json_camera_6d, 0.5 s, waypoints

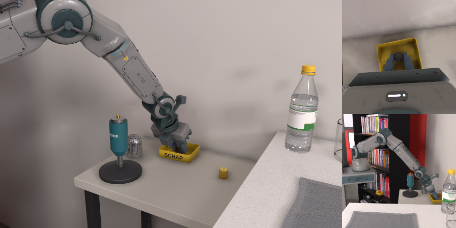R 27 111 1037, 28 63 72, 85 18 -49, 24. Camera 1260, 1 -95 -32
{"arm": {"position": [0.027, 0.111, 1.037], "rotation": [0.438, -0.753, 0.492, 0.854, 0.178, -0.489], "gripper": 0.024}}

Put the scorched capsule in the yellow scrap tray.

{"arm": {"position": [0.028, 0.112, 1.037], "rotation": [0.438, -0.753, 0.491, 0.854, 0.178, -0.489], "gripper": 0.040}}
